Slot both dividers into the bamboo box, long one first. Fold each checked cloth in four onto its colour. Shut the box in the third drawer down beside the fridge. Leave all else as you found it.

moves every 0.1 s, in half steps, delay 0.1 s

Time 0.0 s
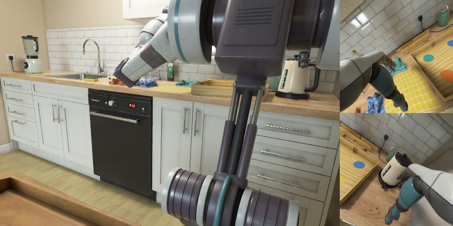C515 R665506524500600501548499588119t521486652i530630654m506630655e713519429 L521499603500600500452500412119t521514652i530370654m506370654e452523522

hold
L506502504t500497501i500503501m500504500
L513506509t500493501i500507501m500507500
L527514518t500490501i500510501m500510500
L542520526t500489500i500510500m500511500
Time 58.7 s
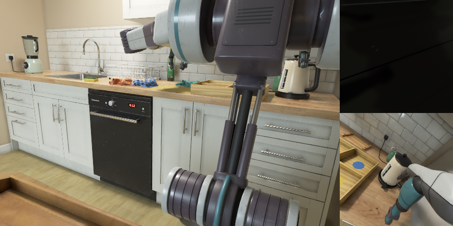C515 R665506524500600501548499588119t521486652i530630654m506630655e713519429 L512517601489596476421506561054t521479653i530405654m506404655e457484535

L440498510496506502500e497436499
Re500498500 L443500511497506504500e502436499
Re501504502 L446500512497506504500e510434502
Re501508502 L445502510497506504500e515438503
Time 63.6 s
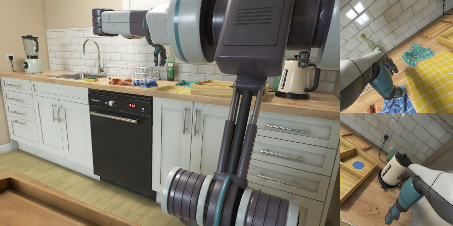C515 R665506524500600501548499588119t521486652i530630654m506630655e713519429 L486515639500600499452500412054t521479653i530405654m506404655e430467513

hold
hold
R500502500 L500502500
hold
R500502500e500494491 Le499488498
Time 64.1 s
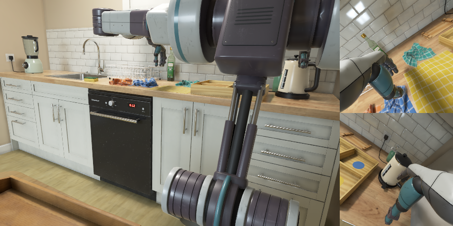C515 R665506524500600501548499588119t521486652i530630654m506630655e713519429 L486515639500600500452500412054t521479653i530405654m506404655e430467513

Re499488485 L500502500e499480498
Re498484483 Le499474498
R500506500e496486479 Le501474497
R500504500e497482477 Le501468497
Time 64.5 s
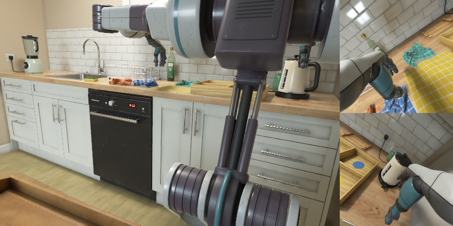C515 R665506524500600501548500588119t521486652i530630654m506630655e713517426 L486515639500600500452500412054t521479653i530405654m506404655e430463513

Re495476473 L500502500e502462499
Re494474471 Le502460499
R500502500e493470470 L498502501e504456500
Re493470468 Le504456500
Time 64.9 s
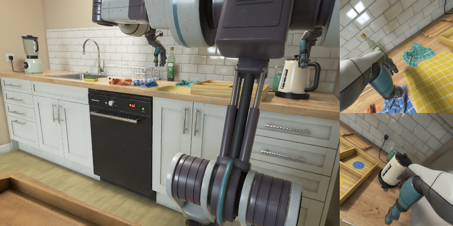C515 R665506524500600501548499588119t521486652i530630654m506630655e711510420 L486515639500600500452500412054t521479653i530405654m506404655e430453513

R502504499e492468466 Le507454501
Re492466466 Le509454500
Re490464467 L497500499e510454502
R499502498e488462468 Le512454501
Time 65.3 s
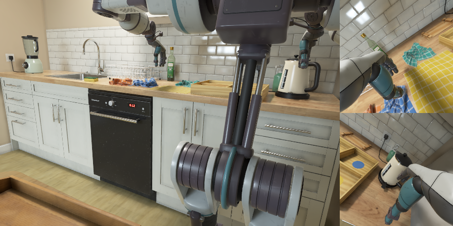C515 R665507524500600500548500588119t521486652i530630654m506630655e709503413 L486515639500600499452499412054t521479653i530405654m506404655e432443513

R499500498e487464471 L500498500e514456502
Re489470474 L500500500e513464503
R500500500e490474480 Le512472501
R500498500e492478484 L498498501e508478498
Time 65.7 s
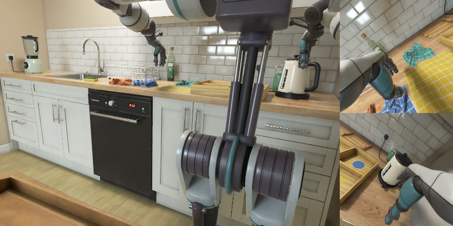C515 R665507524500600500548500588119t521486652i530630654m506630655e707497409 L486515639500600499452499412054t521479653i530405654m506404655e435436513

R500494500e494482488 L500494500e505484497
Re495488491 L500496500e503490496
Le501496497
hold
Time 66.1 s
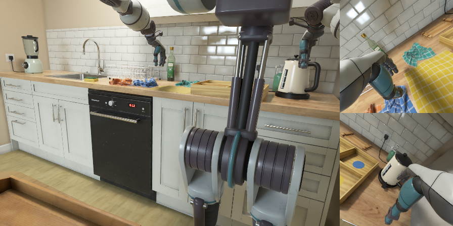C515 R665506524500600501548500588119t521486652i530630654m506630655e706493406 L486515639500600499452499412054t521479653i530405654m506404655e437433514

hold
L501494502502500499500
hold
L499498498
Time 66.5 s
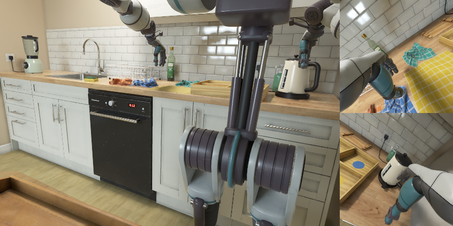C515 R665506524500600501548500588119t521486652i530630654m506630655e706493406 L486515639500600500452500412054t521479653i530405654m506404655e437433513

hold
L502498499
B500501500
L504498498 B500502500
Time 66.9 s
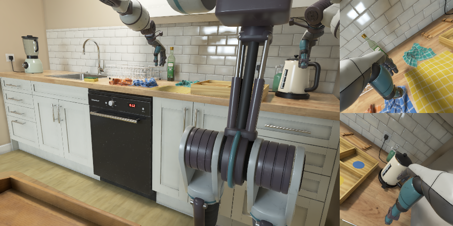C515 R665506524500600501548500588119t521486652i530630654m506630655e706493406 L486515639500600500452500412054t521479653i530405654m506404655e436433513

L504498498 B500503500
L504498498 B500503500
L504498495 B501503500
L506500495 B501504500
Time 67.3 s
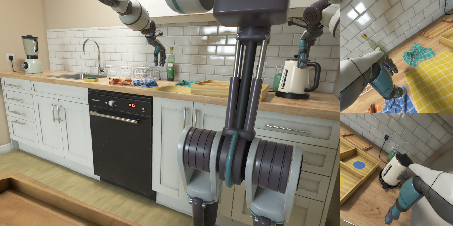C515 R664506525500600501548499588119t521486652i530630654m506630655e705493406 L486515639500600500452500412054t521479653i530405654m506404655e435433514

L509500495 B500504500
L507500496 B500505500
L506498495 B501505500
L508496494 B501506500
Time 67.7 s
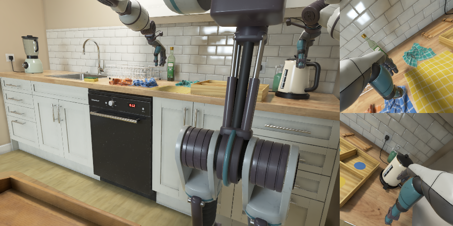C515 R663506526500600501548500588119t521486652i530630654m506630655e704493407 L486515639500600500452500412054t521479653i530405654m506404655e433433514

L512500494 B500506500
L512500494 B500507500
L512500492 B501507500
L511498490 B501508500
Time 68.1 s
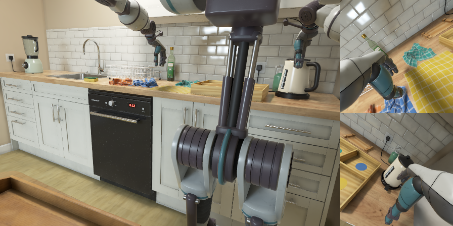C515 R660506528500600501548500588119t521486652i530630654m506630655e701493409 L486515639500600500452500412054t521479653i530405654m506404655e431433515

L513500491 B501508500
L515500490 B501509500
L515500490e500490500 B501509500
L517500489 B501510500
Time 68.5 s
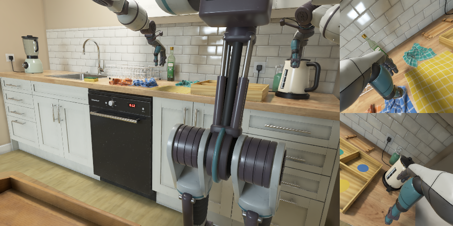C515 R657506530500600501548499588119t521486652i530630654m506630655e698493412 L486515639500600500452500412054t521479653i530405654m506404655e426432517

L517498489 B501510500
L517498489 B501510501
L519502488 B501511501
L519502488 B501511500
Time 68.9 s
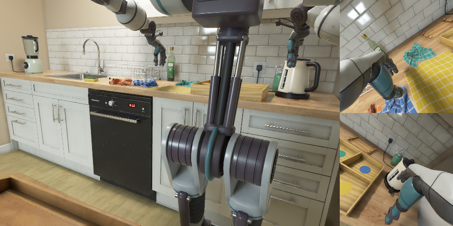C515 R653506532500600501548499588119t521486652i530630654m506630655e695493414 L486515639500600500452500412054t521479653i530405654m506404655e423431519

L519500488 B501512500
L520500486 B501512500
L521500485 B501512500
L522500486 B501513500
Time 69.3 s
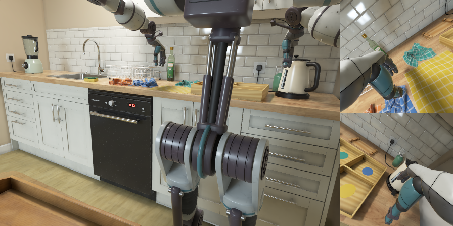C515 R649506536500600501548499588119t521486652i530630654m506630655e690493417 L486515639500600500452500412054t521479653i530405654m506404655e417431522

L522498486 B501513500
L522500486 B501514500
L523500484e502488499 B501514500
L525500483e503490501 B501514500
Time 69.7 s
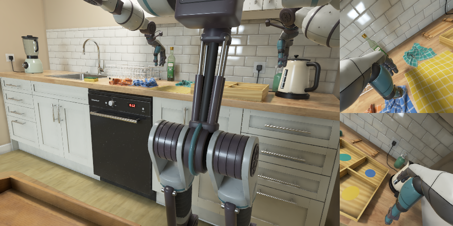C515 R644506538500600501548499588119t521486652i530630654m506630655e686493420 L486515639500600500452500412054t521479653i530405654m506404655e413430524

L524498485 B502514500
L525504483 B502515500
L526500485 B501515500
L525500483 B501515501
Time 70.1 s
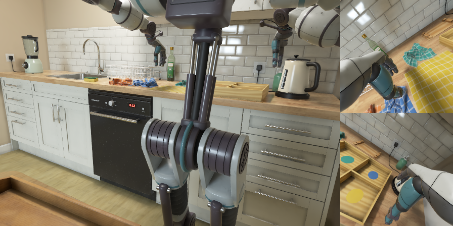C515 R639506542500600501548499588119t521486652i530630654m506630655e681493423 L486515639500600500452500412054t521479653i530405654m506404655e408429528

L524500481 B502516501
L527498482 B502516500
L528500484 B501516500
L528502484e506490504 B501516500
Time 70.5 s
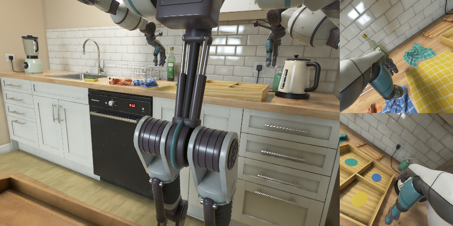C515 R633506546500600501548499588119t521486652i530630654m506630655e675493427 L486515639500600500452500412054t521479653i530405654m506404655e403429531

L528500481 B502516500
L528498481 B502517500
L528502481 B501517500
L528500484 B501517500
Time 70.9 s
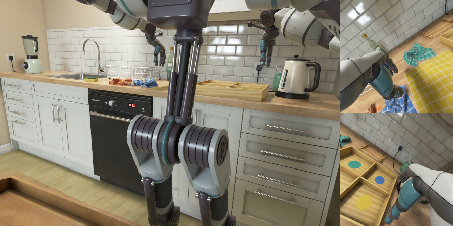C515 R627506550500600501547500588119t521486652i530630654m506630655e669493431 L486515639500600500452500412054t521479653i530405654m506404655e398427536

L528500481 B502517500
L529500478 B502517501
L530502480 B502518500
L528500481e510490506 B501518500
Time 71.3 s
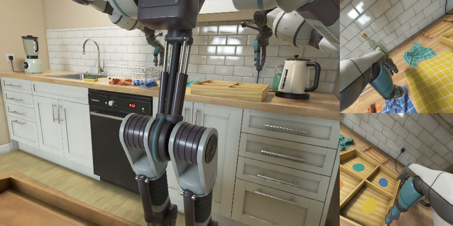C515 R621506554500600501547499588119t521486652i530630654m506630655e663493435 L486515638500600500452500412054t521479653i530405654m506404655e392427541

L528500481 B501518500
L528498481 B502517501
L530500480 B502517500
L533500481 B502518500
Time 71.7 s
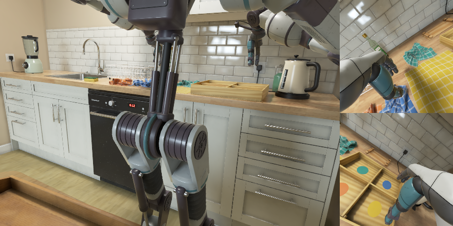C515 R614506559500600501547499588119t521486652i530630654m506630655e656493440 L485514639500600500452500412054t521479653i530405654m506404655e388425546

L530502480 B502518500
L528500481e513490509 B502518500
L528500481 B501518500
L530498480 B501518500
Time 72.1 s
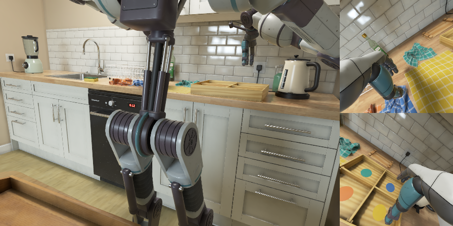C515 R608506563500600501547500588119t521486652i530630654m506630655e650493444 L486515639500600500452500412054t521479653i530405654m506404655e383424552

L530498480 B502518501
L530500480 B502517501
L529502483 B501517500
L530502480 B501518500
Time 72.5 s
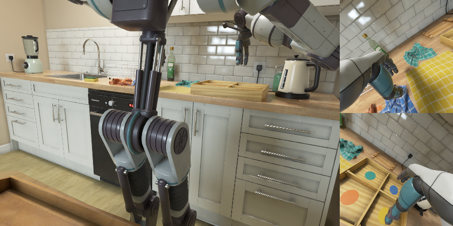C515 R601506567500600501547499588119t521486652i530630654m506630655e644493449 L485515639500600500452500412054t521479653i530405654m506404655e379423558

L529498478e519490511 B502518500
L528498481 B502517500
L531500482 B502517500
L530502480 B502517500
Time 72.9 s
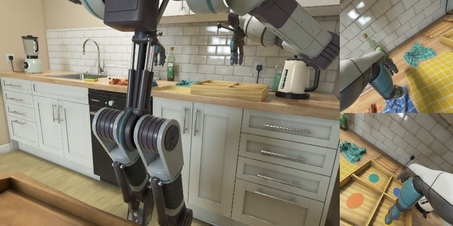C515 R595506572500600501547499588119t521486652i530630654m506630655e637493453 L485514639500600500452500412054t521479653i530405654m506404655e376422564

L528500481 B501517500
L527500482 B501517500
L527500482e518490509 B501517500
L527498482 B502516501
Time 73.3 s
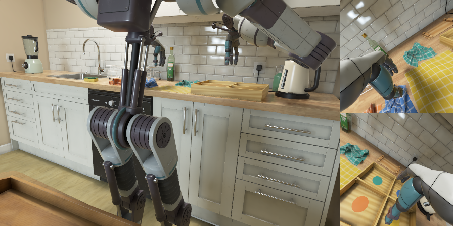C515 R589506576500600501547499588119t521486652i530630654m506630655e631493457 L485515638500600500452500412054t521479653i530405654m506404655e373422570

L529498483 B502516501
L529502483 B502516500
L528502484 B501516499
L525500483 B501515500
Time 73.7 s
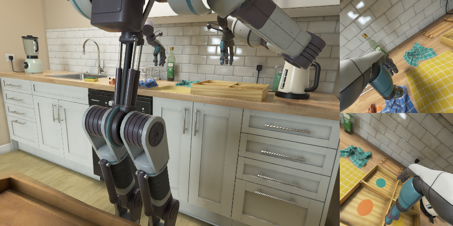C515 R583506580500600501547500588119t521486652i530630654m506630655e625493461 L485515639500600500453500412054t521479653i530405654m506404655e371420576

L524500481 B501515501
L525498483e521492510 B502515501
L524500485e520488508 B502515500
L525500487 B501514500
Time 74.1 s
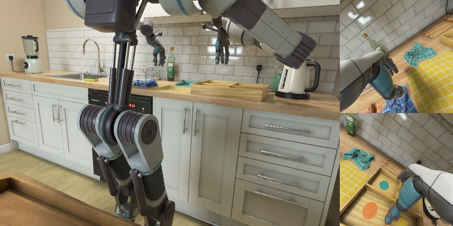C515 R577506583500600501547499588119t521486652i530630654m506630655e620493465 L485515638500600500453500412054t521479653i530405654m506404655e369419581

L524500485 B501514500
L522502482 B501514500
L523498484 B501513500
L522498486 B501513500
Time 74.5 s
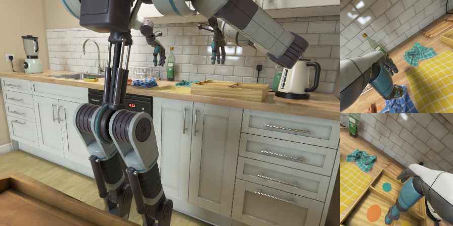C515 R572506587500600501547499588119t521486652i530630654m506630655e614493468 L485515638500600499453500412054t521479653i530405654m506404655e367419586

L522500486 B502513500
L520502487 B502512500
L519502488 B501511500
L520500487e517494507 B501511500
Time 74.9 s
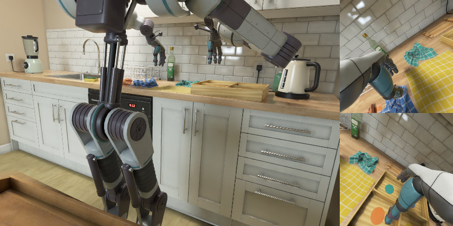C515 R568506590500600501547499588119t521486652i530630654m506630655e610493471 L485515639500600499453500412054t521479653i530405654m506404655e366418591

L520496486e519490506 B501511500
L518498486 B501511500
L517500489 B501510500
L515502490 B501510500
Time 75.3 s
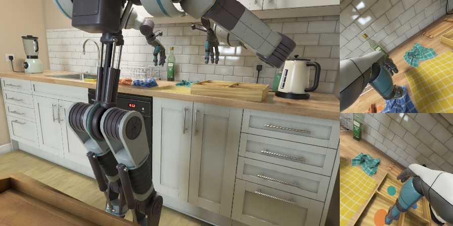C515 R564506592500600501547499588119t521486652i530630654m506630655e606493474 L485514638500600499453500412054t521479653i530405654m506404655e366417595

L515502490 B501510500
L515500490 B500509500
L515500490 B500508500
L515498490 B501508501
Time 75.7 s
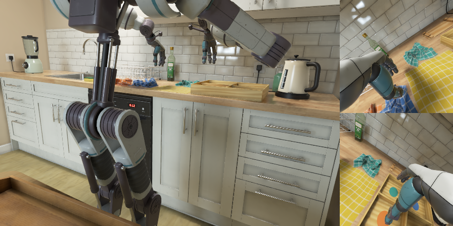C515 R560506595500600501547500588119t521486652i530630654m506630655e602493476 L485515639500600499453499412054t521479653i530405654m506404655e365417598

L513498491 B501507501
L511500495 B501507500
L511502495e515492503 B501507500
L511500495 B500506500
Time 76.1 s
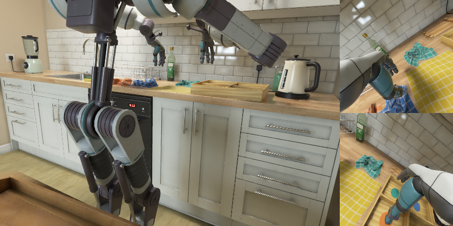C515 R557506597500600501547499588119t521486652i530630654m506630655e600493478 L485515639500600499453499412054t521479653i530405654m506404655e364417601

L508500494 B500505500
L508498494 B500505500
L508498494 B501505500
L507502496 B501504500
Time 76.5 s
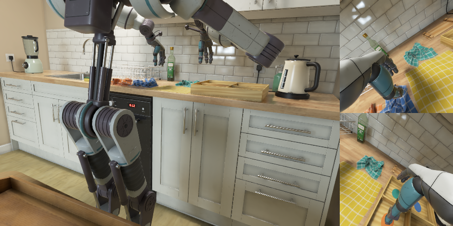C515 R555506598500600501547499588119t521486652i530630654m506630655e598493480 L484514639500600499453500412054t521479653i530405654m506404655e364416602

L505502497 B500503500
L505500497 B500503500
L506498495 B500503500
hold
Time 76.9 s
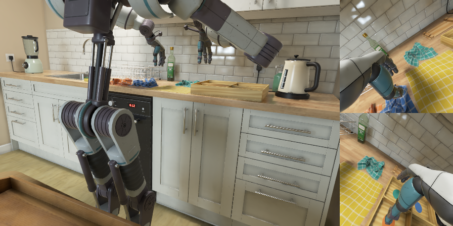C515 R554506599500600501547499588119t521486652i530630654m506630655e596493481 L484515639500600499453499412054t521479653i530405654m506404655e364416604

L502500499 B500501500
hold
hold
L502500499
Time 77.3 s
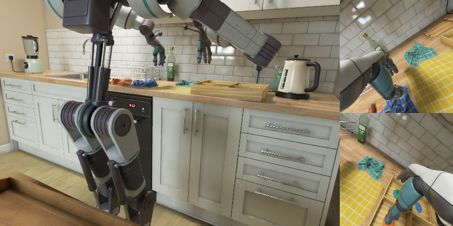C515 R554506599500600501547499588119t521486652i530630654m506630655e596493481 L484515639500600499453499412054t521479653i530405654m506404655e364416604

hold
hold
hold
R499504503t500501500i500499500m500499500 L501502502t500497500i500501500m500502500e501510502
R499508507t500504501i500496501m500495500 L504506503t500494500i500504500m500505500e497518504
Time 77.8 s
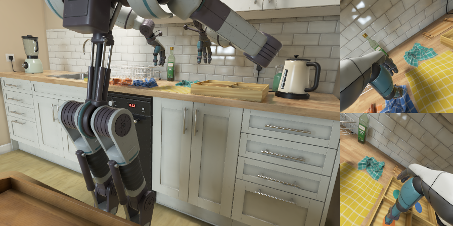C515 R554506599500600501547499588119t521486652i530630654m506630655e596493481 L485514638500600499453499412054t521479653i530405654m506404655e364416604

R497514513t500508501i500493501m500492500 L507510505m500505500e501524506
R495518516t500510501i500491501m500490500 L510514506t500496500i500504500m500505500e505524506
R494520519t500511500i500490500m500489500 L512514510t500501500i500500501m500501500e510518506
R495520521t500510500i500490500m500489500 L512514510t501495499i500503500m500502499
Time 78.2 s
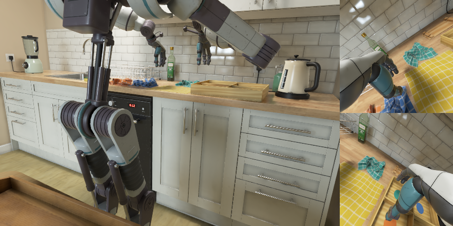C515 R553509601500600501547500588107t522495653i530621655m506622654e595494482 L486516639500600499453499412044t521473653i530409654m506409655e365421605

R494526519t500510500i500490500m500489500 L513520507t501500500i500501500m500501500
R495522521t500510500i500490500m500489500 L512516510t500499500i500502500m500501500
R493520522t500511500i500489500m500489500 L512514510t500493499i500506499m500503500
R492522520t500511500i500490500m500489500 L513516507t500501500i500501500m500501500
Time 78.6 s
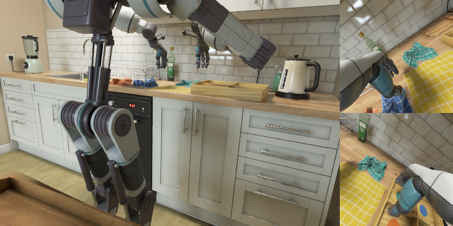C515 R552513606500600501547500588080t522507653i530608655m506608654e592496485 L489520641500600499453499412041t522472653i530410655m506411654e368423607

R495522521499502498500t500510500i500490500m500490500 L513516507502502499500t500502500
R495522521t500509500i500490500m500489500 L512516510t500504501
R493522522t500509500i500494500m500495500 L512516510
R494524519t500508500i500494500m500495500 L511516508
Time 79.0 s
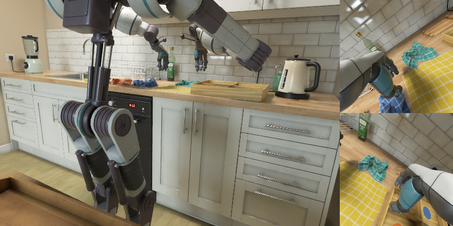C515 R550518610500600500548500588054t522520653i530595655m506594655e590498489 L491523643500600500452500412040t521472653i530412655m506412654e371425608

R496522518t500502500i500496500m500496500 L511516508
R496522518t500498500i500499500m500499500 L511516508e520502503
R496524518t500504499i500495499m500498499 L511518508
R497524517t500501500i500499500m500499500 L511516508
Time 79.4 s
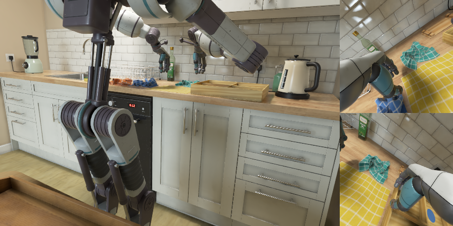C515 R549523614500600500548500588044t522525653i530589655m506589655e587500491 L494527645500600499452500412040t521473653i530412655m506412654e374426609

R498528514t500501500i500498500m500499500 L510522506501500502500
R497526513t500506499i500496499m500497500 L508520507
R499526512t500501500i500501500m499500500 L508520507
R500528509i500502500m500501500 L508522507
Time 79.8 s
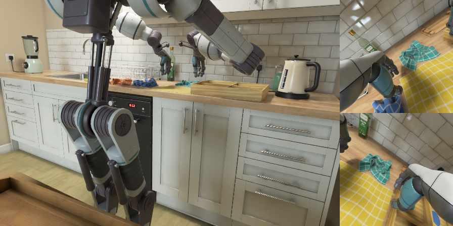C515 R549529618500600500548500588036t522530653i530585654m506587654e584503493 L496532647500600500452500412040t521473653i530411655m506412654e379429610

R502528508e498506501 L507522505
R504528507e500504500 L505524506
R504530507 L505526506
R504528507 L505524506e513510503
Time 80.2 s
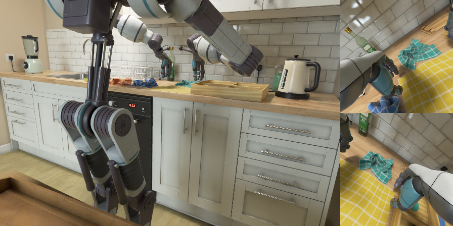C515 R549535620500600500548500588040t521528653i530588654m506589654e584504493 L497536648500600500452500412040t521473653i530411655m506412654e380432611

R504528507 L506522504e513508503
R503526505 L505522504e510510502
R501522502 L502518504
R501512502 L501510502
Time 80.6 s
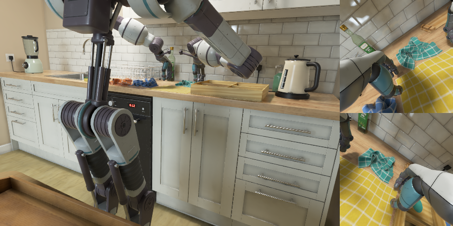C515 R550542621500600500548500588040t521528653i530588654m506589654e583506492 L499542649500600500452500412040t521473653i530411655m506412654e383434611

hold
R500502500 L500502500
hold
hold
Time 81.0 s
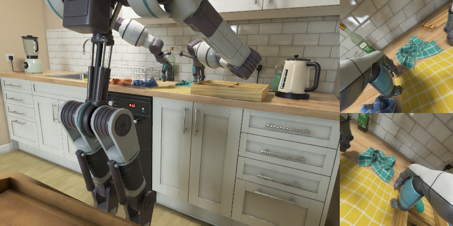C515 R550543621500600500548500588040t521528653i530588654m506589654e582506492 L499543649500600500452500412040t521473653i530411655m506412654e383435611

R501502502 L500504500
R501506502 L499508498
R501512502 L497514499
R502516504 L496518500
R502516504 L496520500
